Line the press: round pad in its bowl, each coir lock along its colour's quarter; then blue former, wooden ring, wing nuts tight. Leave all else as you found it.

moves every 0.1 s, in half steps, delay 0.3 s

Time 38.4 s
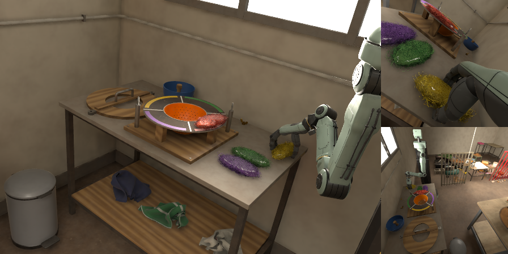C526 R630687596499600500419499558078t519508648i527605650m505605650r484605645e648664504

hold
Rt500505500
Rt500505500i500497500r500496500
Rt501510500i500494500m500497500r500494500
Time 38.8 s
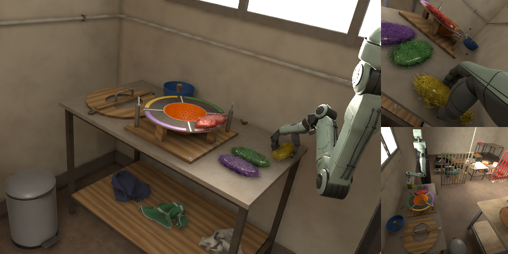C526 R630687596499600500419499558063t519514648i527596650m505596650r484596645e648664504

Rt501513499i500492499m500496499r500494500
Rt501512499i500493499m500495499r500495500
Rt500507500i500495500m500496500r500495500
Rt500502500m500497500r500495500
Rm500497500r500495500
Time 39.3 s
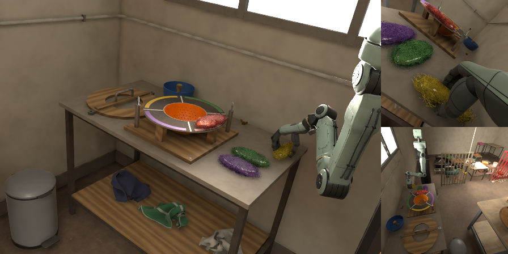C526 R630687596499600500419499558051t520521648i527590650m505592649r484591645e648664504

Rm500497500r500496500
Rt500499500r500497500
Rr500498500
R497490500
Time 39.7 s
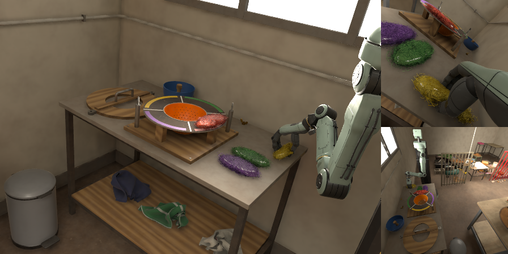C526 R630687596499600500419499558042t520526648i527586650m506588649r484585645e648664504

R494456501i500501500m500501500r500502500
R482428507502500501500t500499500i500502500m500502500r500506500
R456420515t500498501i500503501m500503501r500507500
R436422520502500504500i500502500
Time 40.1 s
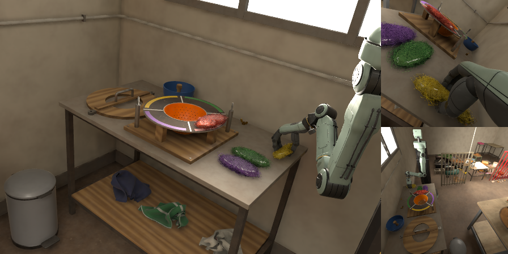C526 R629685596499600500419499558042t520525648i527586650m506586649r484582645e648664505

R426424522
R426428522502502504500
R426428522
R426426522504500505500
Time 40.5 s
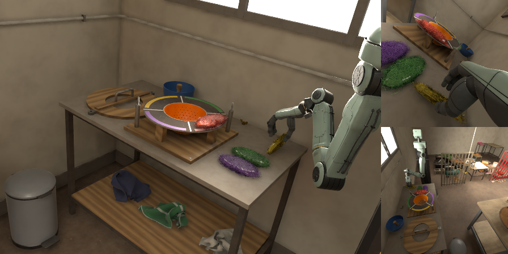C526 R619667599498600502419497558046t520523649i527588650m506589650r484589646e648663515

R426426522
R426428522505500504500
R422432524
R417442525502500504500
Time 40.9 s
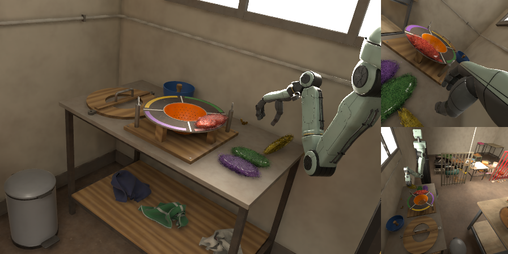C526 R602651605496600504419494559047t520523649i527589650m506589650r484589646e643659529

R410458528504500505500
R403472530504500505500
R400486531504500505500
R400494531505502504500
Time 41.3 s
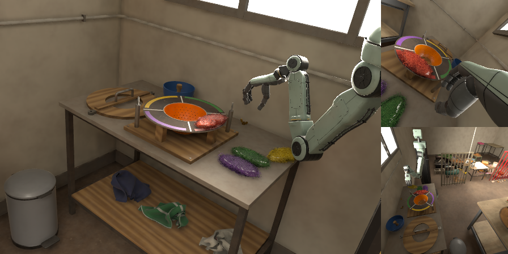C526 R584637611494600506419492559047t520523649i527589650m506589650r484589646e633652544

R400500531505502504500
R399502532506500505500
R399504532505500506500
R400506531
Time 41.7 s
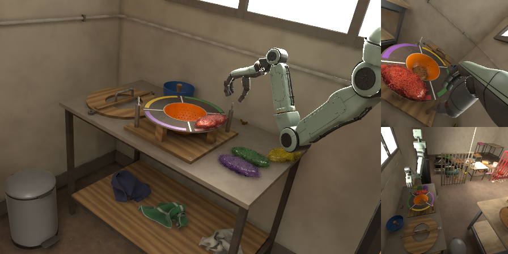C526 R562634618492599508420489559047t520523649i527589650m506589650r484589646e621646549

R400508531505500504500
R399510532506502505500
R399512532
R400512531506500505500
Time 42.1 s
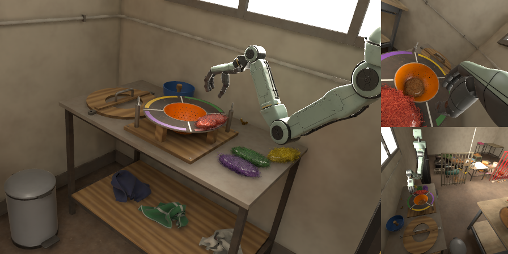C526 R540635625490599510420486559047t520523649i527589650m506589650r484589646e611640552

R400514531506500505500
R402514532505500506500
R405512531
R409514529505502504500
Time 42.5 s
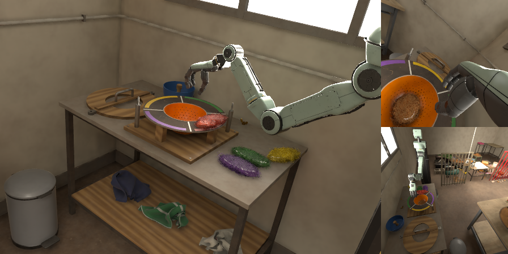C526 R517637632488598513421483559047t520523649i527589650m506589650r484589646e599632555

R421512526505502504500
R431510523505500504500
R439514522504500505500
R455530517504500505500
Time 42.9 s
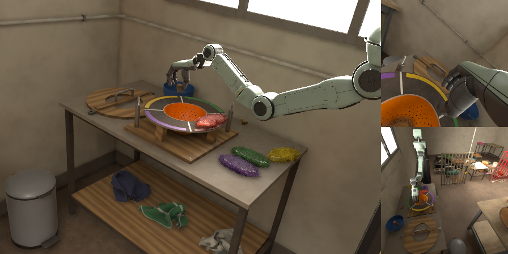C526 R496640638486598514422480559047t520523649i527589650m506589650r484589646e588619558

R472540511
R490528507
R499510504
hold
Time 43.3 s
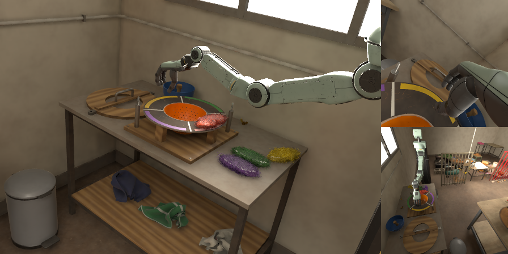C526 R483644642484597516422478558047t520523649i527589650m506589650r484589646e581608561

hold
hold
hold
R502500501
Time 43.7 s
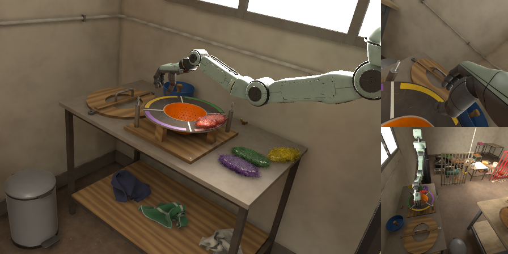C526 R482646643484597516422477558047t520523649i527589650m506589650r484589646e580606561

R502500501
hold
hold
R507468498500502500500
R516440495t500497500i500504500m500503500r500504500
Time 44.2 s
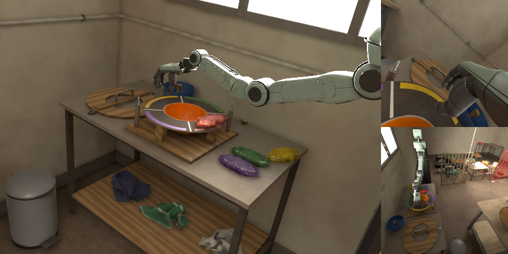C526 R483646643483597517422477558047t520523649i527589650m506589650r484589646e581607561

R537452487498502499500t500493500i500507500m500507500r500507500
R557484480498504496500t500490500i500510500m500510500r500510500
R568498476498504496500t500489500i500511500m500511500r500511500
R576500472497504498500t500489500i500511500m500511500r500511500
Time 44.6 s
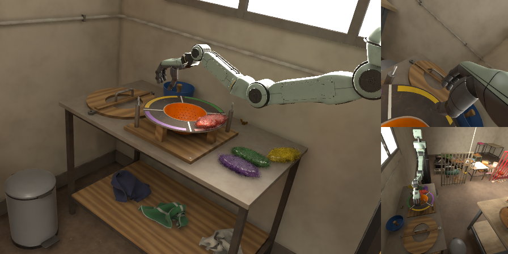C526 R485638642483597517423476559050t520522649i527591650m505591650r484591646e581608561

R585500469495504496500t500488500i500511500m500511500r500511500
R591500468495506496500t500488500i500511500m500511500r500511500
R595500466495506496500t500489500i500510500m500510500r500510500
R598502465496506495500
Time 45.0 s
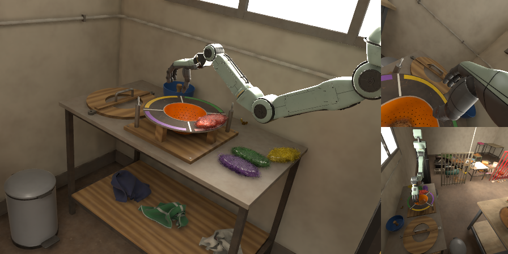C526 R501637636485598516424478562076t520509649i527604650m505604650r484605646e589621557

R598502465495506494500
R595502466494506495500i500501500
R595500466494506495500
R596500464494506495500
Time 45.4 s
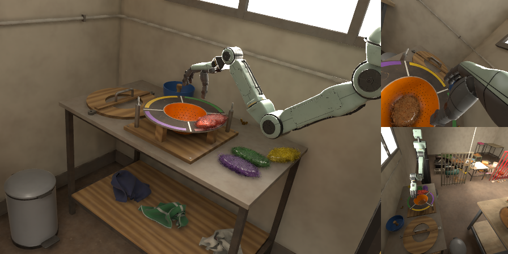C526 R522637629488598515427481566100t519496649i527615650m505615650r484616646e599634551

R598500465495506496500
R597502467495506496500
R597502467494506495500
R598504465495506494500
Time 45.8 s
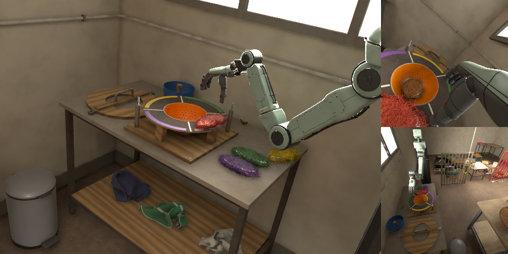C526 R543637621490599513430484570101t519496649i527616650m505616650r484616646e609643547

R598506465495506494500
R595514466494506495500
R594524467495506496500
R591536468495506496500
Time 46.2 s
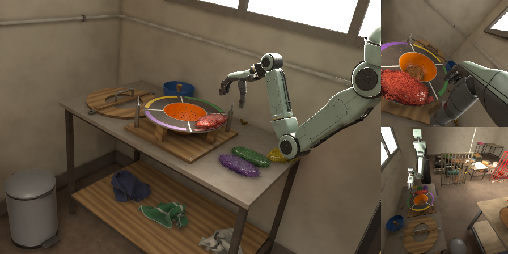C526 R565637613493599511433487573101t519496649i527616650m505616650r484616646e619650542

R588544468494506495500
R587548470494506495500
R586550471495506496500
R586550471495506496500
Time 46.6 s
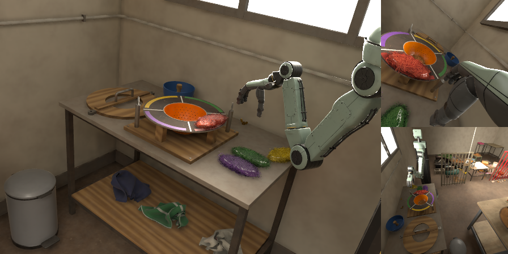C526 R585643606495600508437490577101t519496649i527616650m505616650r484616646e630656534

R584548470495506496500
R584548470495506496500
R584550470495506496500
R584548470497506498500
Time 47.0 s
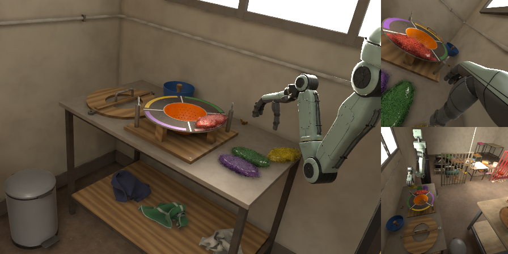C526 R604654599497600505440494580101t519496649i527616650m505616650r484616646e641661521

R581548471497506498500
R558552478
R533554489498502496500
R512534497
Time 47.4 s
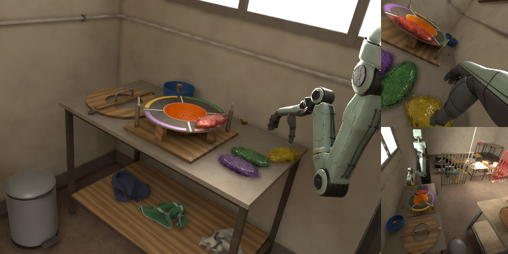C526 R623664592498600503444497582101t519496649i527616650m505616650r484616646e647664505

R503512500
hold
hold
hold
